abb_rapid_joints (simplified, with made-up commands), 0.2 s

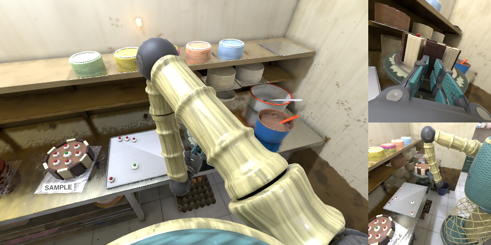R joints 109 -13 8 129 64 103 17, 579 -278 1003, 69 -73 0, -73 -69 0, 16. Torso joints 788. Base. Camera 128 -27 1641, 69 -24 -69, -32 -95 0
MoveAbsJ [108.9,-13.0,7.8,129.3,64.0,102.5,17.4], v10, fine, tool0;
g_MoveTo 16.1;
Set_torso [787.6];
Set_base [0.0,0.0,0.0];

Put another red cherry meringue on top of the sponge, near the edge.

MoveAbsJ [109.0,-12.8,7.5,129.1,63.6,102.2,17.2], v20, fine, tool0;
